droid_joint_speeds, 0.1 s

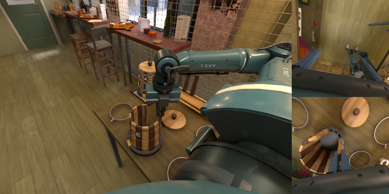R joints 89 87 -90 136 -91 89 90, 299 -326 1048, 0 0 -100, -66 -75 0, 7. L joints -5 125 22 95 126 -100 17, 372 412 1297, 0 0 -100, 0 -100 0, 110. Torso joints 487. Base. Head -43 41. Camera 91 -57 1423, 55 -51 -66, -68 -73 0

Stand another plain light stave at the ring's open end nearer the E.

[-0.08, -0.02, -0.05, -0.01, -0.10, -0.09, 0.03, 1.00, 0.00, 0.00, 0.00, 0.00, 0.00, 0.00, 0.00, 0.00, 0.000, 0.000, 0.000, 0.00, 0.00, 0.00]
